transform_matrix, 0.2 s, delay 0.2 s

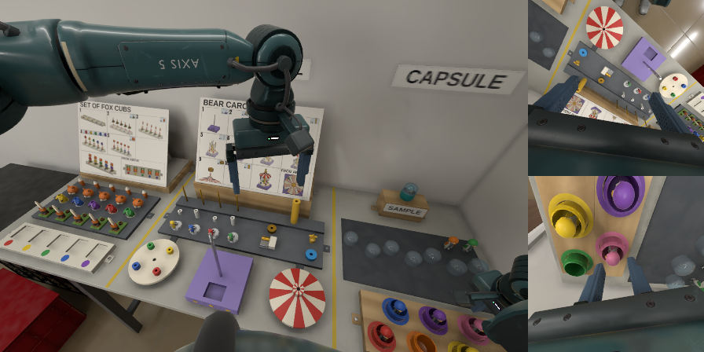R 192 -531 75, -2 -25 -97, 100 -3 -1, 35. L 409 -76 361, 0 0 -100, 0 100 0, 110. Base. Head -10 40. Camera 113 -15 630, 75 -13 -64, -17 -98 0
right matrix: 0.029 0.999 -0.015 0.192 0.967 -0.032 -0.252 -0.531 -0.253 -0.007 -0.968 0.075; gripper: 0.035
left matrix: -1.000 0.000 0.000 0.409 0.000 1.000 0.000 -0.076 0.000 0.000 -1.000 0.361; gripper: 0.110
base: 0.000 0.000 0.000
head: -0.174 0.698

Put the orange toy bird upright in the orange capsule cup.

right matrix: 0.072 0.997 -0.023 0.256 0.966 -0.075 -0.247 -0.572 -0.248 -0.004 -0.969 0.095
left matrix: -1.000 0.000 0.000 0.409 0.000 1.000 0.000 -0.077 0.000 0.000 -1.000 0.361
head: -0.176 0.698
